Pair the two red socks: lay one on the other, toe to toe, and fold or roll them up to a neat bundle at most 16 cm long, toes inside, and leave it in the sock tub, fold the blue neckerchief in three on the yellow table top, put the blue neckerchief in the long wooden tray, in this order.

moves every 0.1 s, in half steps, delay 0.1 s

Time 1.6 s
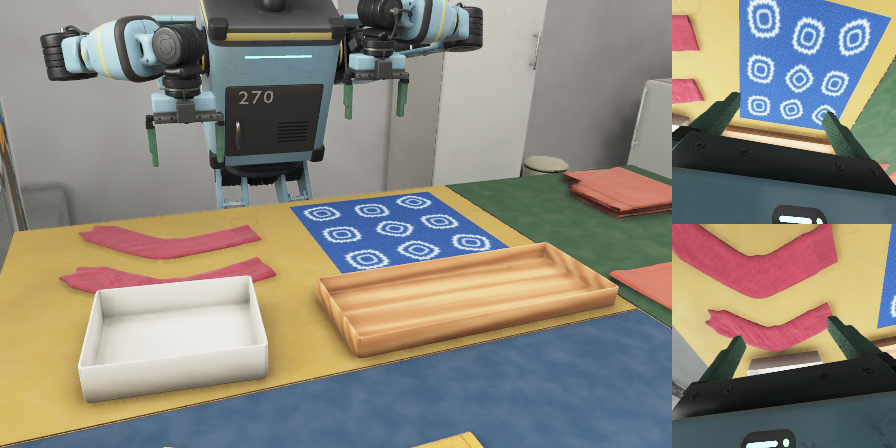C523 R431587516500600500595500530110e365543554 L522572561500600500595500530110e577530615

hold
R500506500e501512498 L500506500e500516496
R500522500e503538495 L500520500502500501500e501548487
R500538500502500501500e502560492 L500538500e504576482
R500548500e502572490 L500550500e503588479
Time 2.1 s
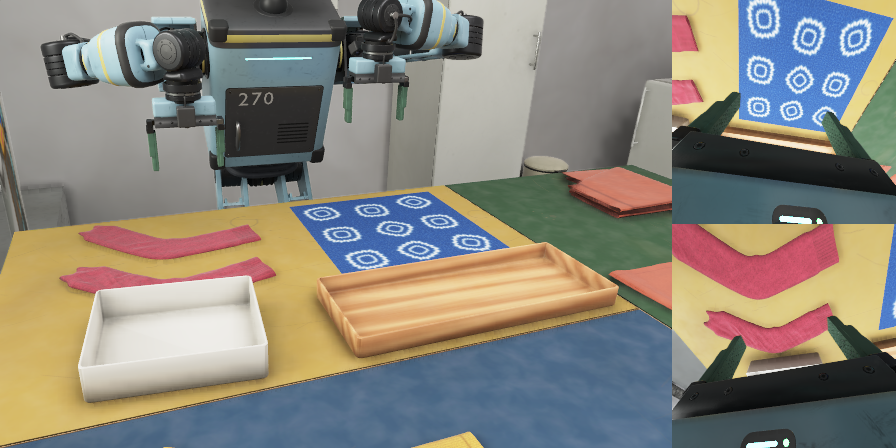C523 R431590516500600500595500530110e365547553 L522575561499600501595501530110e577535614

R500550500e502574492 L500552500e502588481
R500542500e501560494 L500542500e500572485
R500538500e501552494 L500536500e500560487
R500538500e501556494 L500538500e498564486
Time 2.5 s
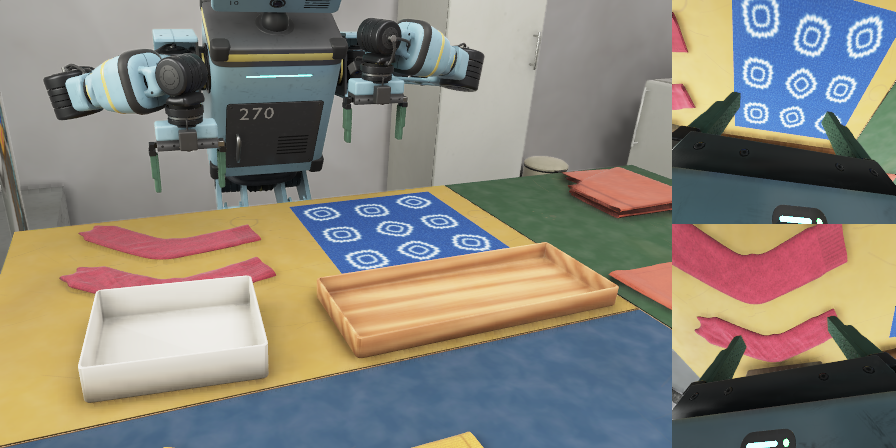C523 R431602516500600501595500530110e365565551 L522587561499600501595501531110e578556609

R500540500e503558495 L500540500e498566486
R500538500e503552495 L498538499e497560488
R500536500e503550495 L498538499e497558488
R500540500e503556495 L499542502e497564488
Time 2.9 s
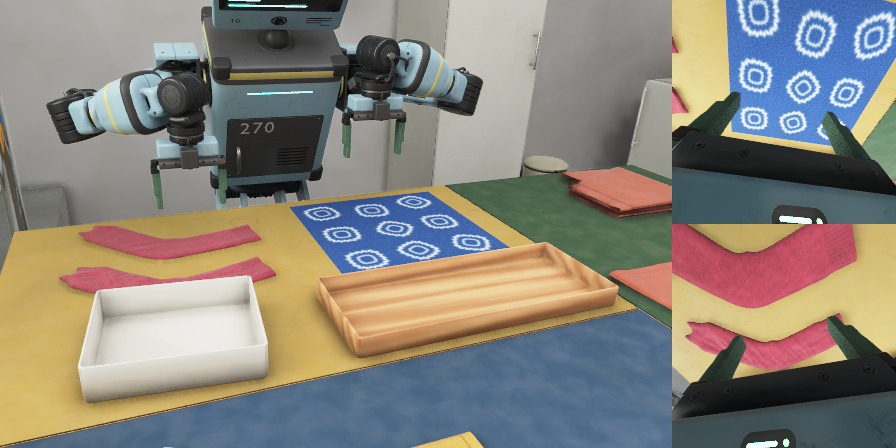C523 R431609516500600501595500530110e365574550 L522595561499600500595501531110e578567607

R501536498e503556495 L500536500e497560488
R500524500498500499500e503546495 L500524500e496544489
Re503530497 L500510500498500499500
hold
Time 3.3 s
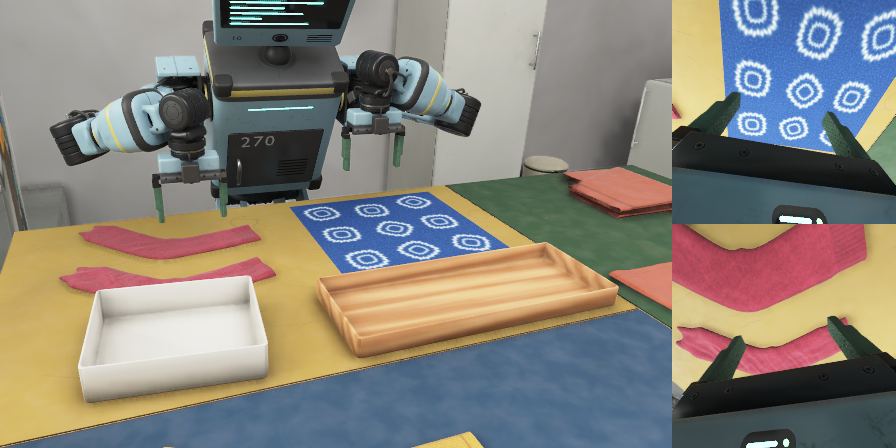C523 R431616516500600500595500530110e366585549 L522601561499600500595501531110e577579605

hold
hold
L500502500
hold
B501503491
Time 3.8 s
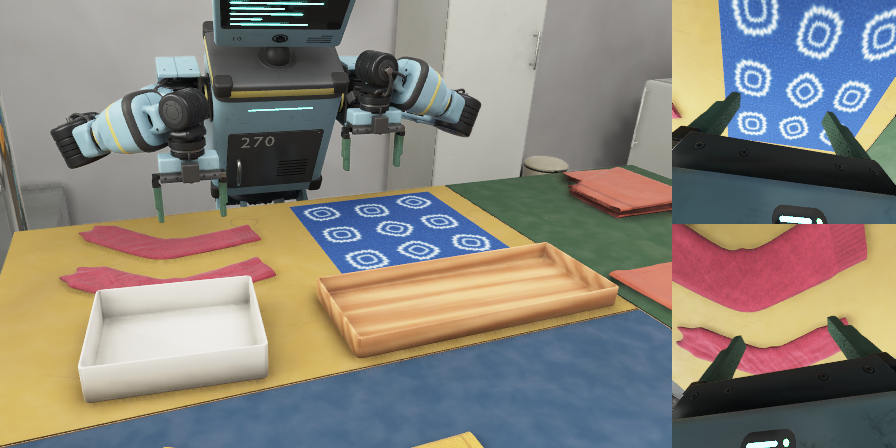C523 R431615516500600500595500530110e366586549 L522601561499600500595501531110e577579605

B504509475
B507516458
B509520445
B510522438
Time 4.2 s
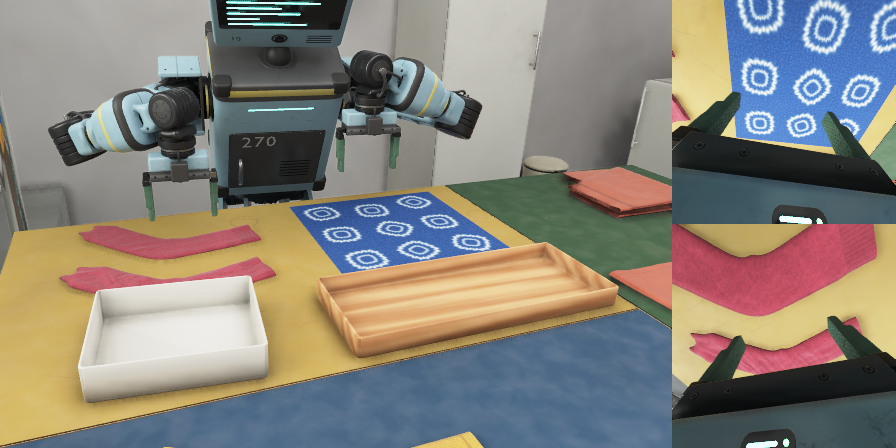C523 R423616518500600500598500521110e360586558 L517601555499600500598501522110e576579591

B510522438
B509520446
B506515459
B503509475
